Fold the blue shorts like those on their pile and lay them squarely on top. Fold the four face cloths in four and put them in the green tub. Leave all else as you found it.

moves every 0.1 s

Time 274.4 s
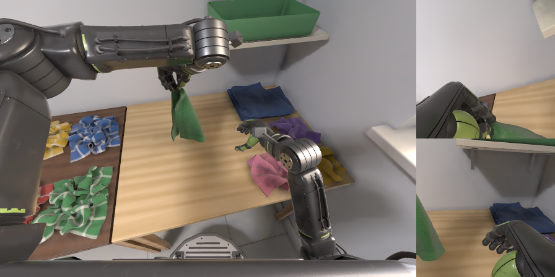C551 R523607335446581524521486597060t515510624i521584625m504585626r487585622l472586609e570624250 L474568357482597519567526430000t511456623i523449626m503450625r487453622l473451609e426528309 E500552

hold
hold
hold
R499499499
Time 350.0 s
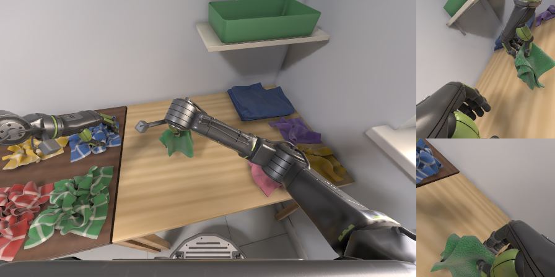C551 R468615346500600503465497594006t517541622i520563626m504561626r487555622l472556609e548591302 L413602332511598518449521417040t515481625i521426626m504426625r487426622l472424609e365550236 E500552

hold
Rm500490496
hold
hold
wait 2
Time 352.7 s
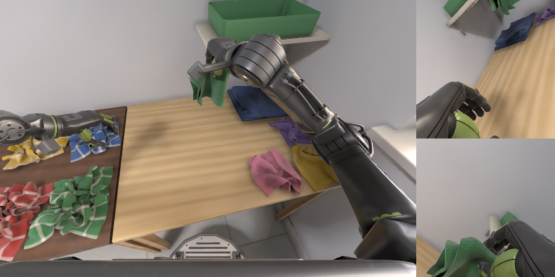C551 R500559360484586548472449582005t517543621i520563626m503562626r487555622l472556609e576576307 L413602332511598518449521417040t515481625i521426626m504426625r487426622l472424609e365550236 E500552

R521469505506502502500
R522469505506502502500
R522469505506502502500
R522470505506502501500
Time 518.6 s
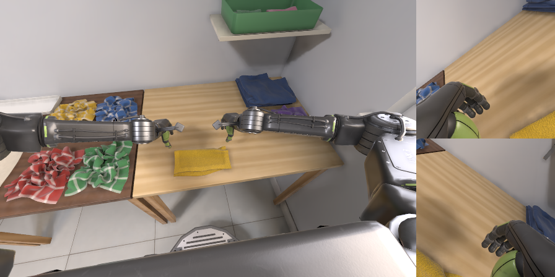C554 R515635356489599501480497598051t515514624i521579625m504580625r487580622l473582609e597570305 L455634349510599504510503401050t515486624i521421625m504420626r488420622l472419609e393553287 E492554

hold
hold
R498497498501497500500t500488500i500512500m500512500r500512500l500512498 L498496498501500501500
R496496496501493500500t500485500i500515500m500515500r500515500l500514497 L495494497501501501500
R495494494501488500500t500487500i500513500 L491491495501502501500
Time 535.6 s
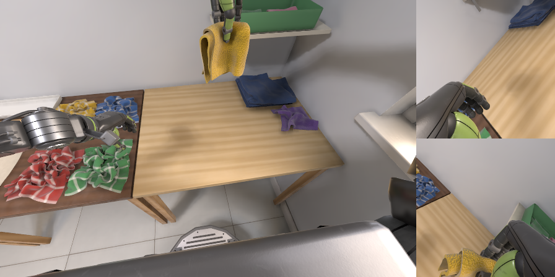C554 R504538357501600497465503593005t510526624i520546624m502546625r487547621l472549609e582504303 L430604327501599510481510402050t515486624i521421625m504420626r488420622l472419609e369538250 E492554

R503491500500504500500
hold
R501499499
hold
hold
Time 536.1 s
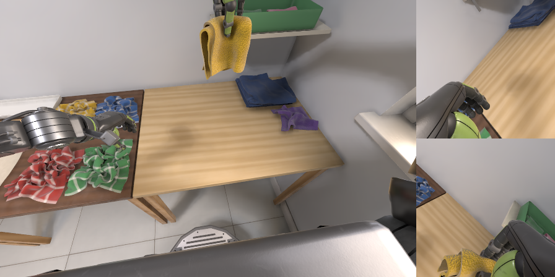C554 R504536357501600497468503595005t510526624i520546624m502546625r487547621l472549609e581503303 L430604327501599510481510402050t515486624i521421625m504420626r488420622l472419609e369538250 E492554

B501500500
B506498498
B515494494
B525490490
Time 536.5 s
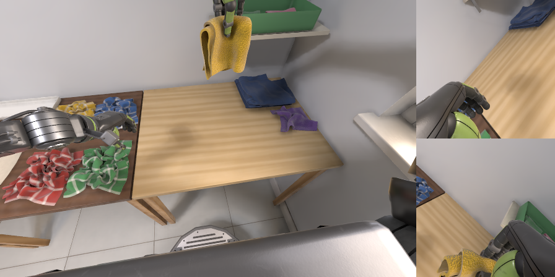C553 R504535358501600497468503595005t510526624i520546624m502546625r487547621l472549609e581503305 L430603328502599511481511402050t515486624i521421625m504420626r488420622l472419609e369538252 E492554

B533487487
B541484484
B546482482
B550481480
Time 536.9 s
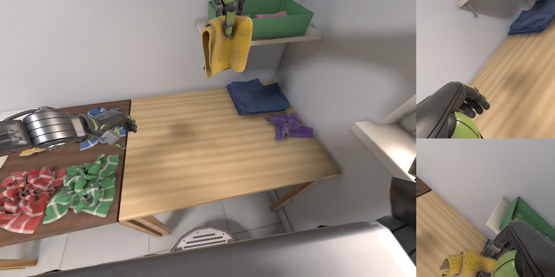C553 R505536358501600497468503595005t510526624i520546624m502546625r487547621l472549609e581503304 L430604328501599510481510402050t515486624i521421625m504420626r488420622l472419609e369538251 E492554

B551480479
B552479479
L501498498500500500500 B550480480
B547482481
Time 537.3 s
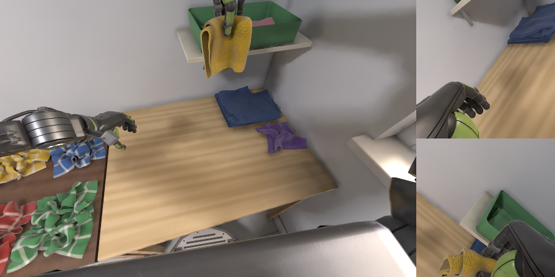C554 R504536357501600497468503595005t510526624i520546624m502546625r487547621l472549609e581503303 L430604327501599510481510402050t515486624i521421625m504420626r488420622l472419609e369538250 E492554

B542484483
B536486486
B528489489
B519492492
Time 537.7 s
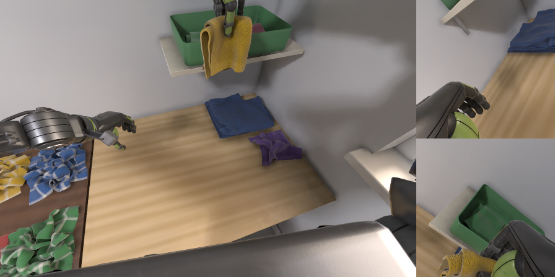C554 R504536356501600496468504595005t510526624i520546624m502546625r487547621l472549609e581503301 L430604326501600510481510402050t515486624i521421625m504420626r488420622l472419609e368538248 E492554

B510496496
hold
hold
hold
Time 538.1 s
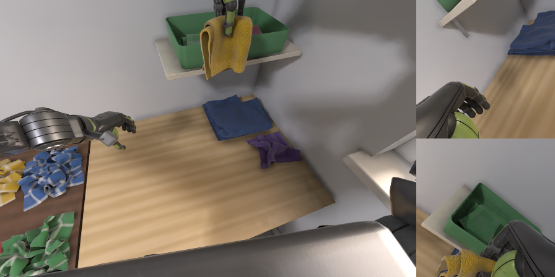C554 R504536356501600497468503595005t510526624i520546624m502546625r487547622l472549609e581503303 L430603327501599510481510402050t515486624i521421625m504420626r488420622l472419609e368538249 E492554

Rt508532489
hold
hold
hold
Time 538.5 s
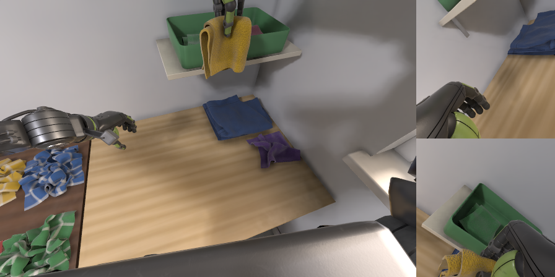C554 R504536357501600497468504595005t510526624i520546624m502547625r487547622l472549609e581503303 L430604327502599510481510402050t515486624i521421625m504420626r488420622l472419609e369538250 E492554

hold
hold
hold
hold
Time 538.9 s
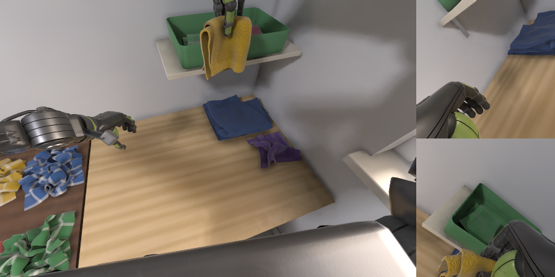C554 R504536357501600497468503595005t510526624i520546624m502547625r487547622l472549609e581503303 L430604327502599510481510402050t515486624i521421625m504420626r488420622l472419609e369538250 E492554

E496492
E486469
E473441
E464422
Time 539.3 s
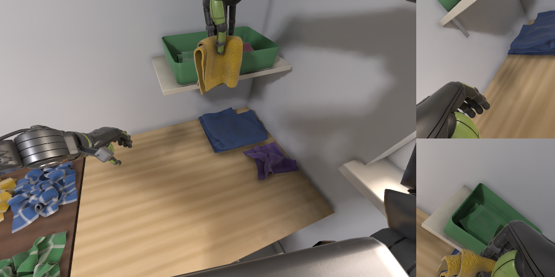C547 R498538356501600497463503593005t510526624i520546624m502547625r487547622l472549609e577505305 L425606322501599510486510402050t515486624i521421625m504420626r488420622l472419609e368540242 E489548

E465424
E476447
hold
hold
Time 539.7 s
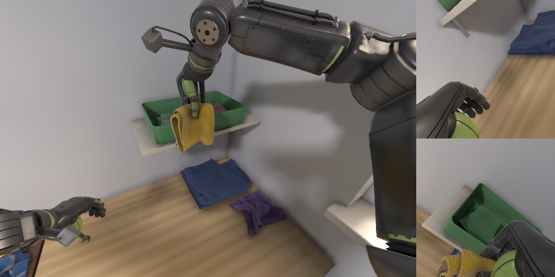C532 R483544351501600497452503588005t510526624i520546624m502547625r487547622l472549609e568511311 L415612309500599510498510401050t515486624i521421625m504420626r488420622l472419609e368546223 E482533

hold
hold
hold
hold
R500500503
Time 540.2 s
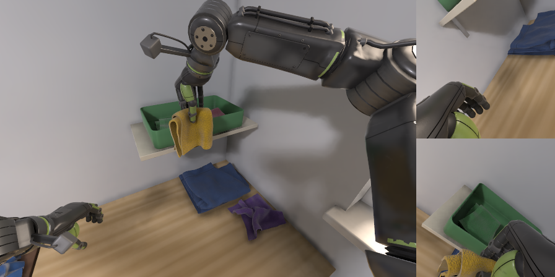C532 R482544351501600497452503588005t510526624i520546624m502547625r487547622l472549609e567511311 L414612309500599510498510401050t515486624i521421625m504420626r488420622l472419609e368546222 E482532

R498502507
R495503512
R493504515
R493504516
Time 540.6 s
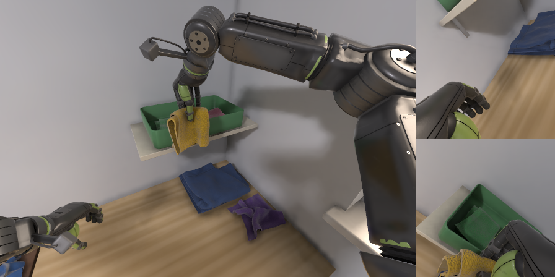C532 R479546357502600497452504588005t510526624i520546624m502547625r487547622l472549609e564513313 L414612309500599510498510401050t515486624i521421625m504420626r488420622l472419609e368546222 E482532

R493503516
R493502516501500500500
R493502516
R493502515501500501500
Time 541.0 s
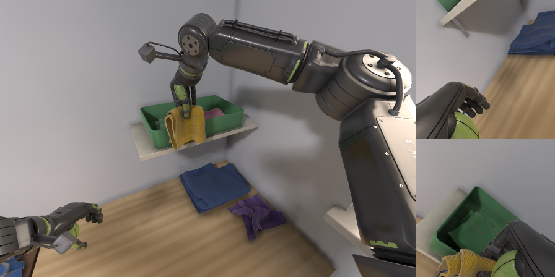C532 R476548365502600497452503587005t510526624i520546624m502547625r487547622l472549609e558515315 L415612309500599510498510401050t515486624i521421625m504420626r488420622l472419609e368546222 E482532

R493501516
R492501516501501501500e484502503
R492502516e484502502
R493503516502500500500t508532489
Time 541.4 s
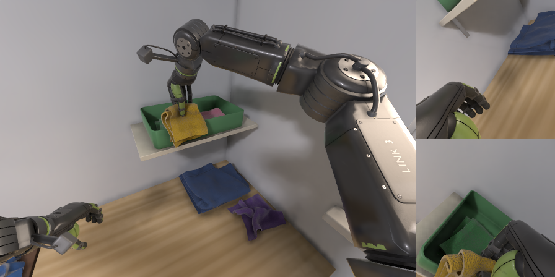C532 R471549372501600498452502588005t510526624i520546624m502547625r487547622l472549609e552516317 L415612309500599510498510401050t515486624i521421625m504420626r488420622l472419609e368546222 E482532

R493503516
R493502516
R493504516501500501500
R493504516
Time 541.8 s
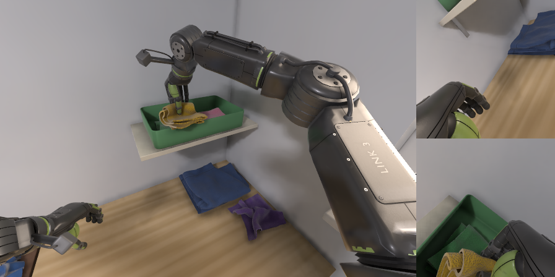C532 R468551379500600499451501587005t510526624i520546624m502547625r487547622l472549609e544519318 L415612309500599510498510401050t515486624i521421625m504420626r488420622l472419609e368546222 E482532

R493505516
R493505515501501501500
R493506514502501501500
R494507514
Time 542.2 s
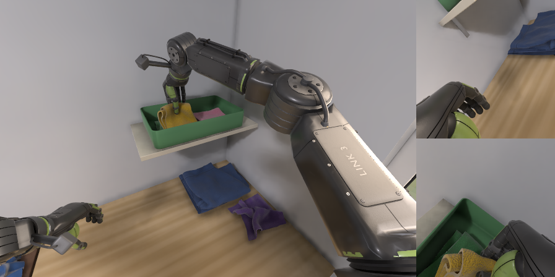C532 R463554386500600501452499588005t510526624i520546624m502547625r487547622l472549609e537523319 L415612309500599510498510401050t515486624i521421625m504420626r488420622l472419609e368546222 E482532

R495509513
R495511512502500501500
R496513510
R498511508
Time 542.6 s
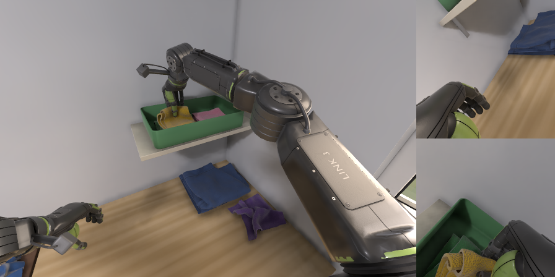C532 R461559392499600502452498588005t510527624i520546624m502547625r487547622l472549609e530527319 L415612309500599510498510401050t515486624i521421625m504420626r488420622l472419609e368546222 E482532

R499508505501500501500
hold
R502501499
hold
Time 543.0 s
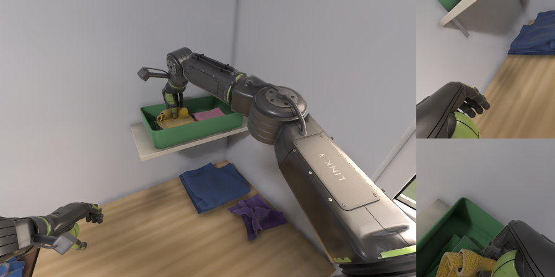C532 R460561393498600503452497587005t510527624i520546624m502547625r487547622l472549609e529529320 L415612309500599510498510401050t515486624i521421625m504420626r488420622l472419609e368546222 E482532

hold
hold
R501499499
R501499500t507528491i499488495m502495497r500502500l500502500
R501498500501500500500t506514497i501504501m501507500r499511501l498510501
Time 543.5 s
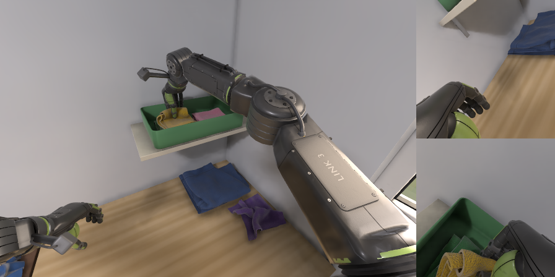C532 R460561393498600503452497587005t510527624i522546624m503548625r487548622l472550609e529529320 L415612309500599510498510401050t515486624i521421625m504420626r488420622l472419609e368546222 E482532

R501498501t505497500i500520502m501523501r499520501l499522501
R501498502501500501500t505491500i500530502m501523500r500522500l500523500
R500498501501500501500t504487501i499526498m502518499r501515500
R500498501i499516498m501512499r501509499l501508499
